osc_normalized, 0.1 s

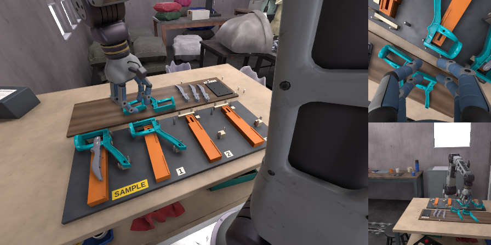R 741 156 89, 2 -9 -100, -50 86 -9, 28, tips 18 -22 147, 18 22 146, -18 22 147, -18 -22 147. Base. Head -22 42. Camera 327 159 359, 69 -27 -68, -37 -93 0

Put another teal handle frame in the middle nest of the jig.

[0.138, 0.062, 0.001, -0.024, -0.006, 0.008, 0.56, 0.000, 0.000, 0.000, 0.000, 0.000, 0.000, 0.000, 0.000, 0.000, 0.000, 0.000, 0.000, 0.000, 0.000, 0.000, 0.000, 0.000]
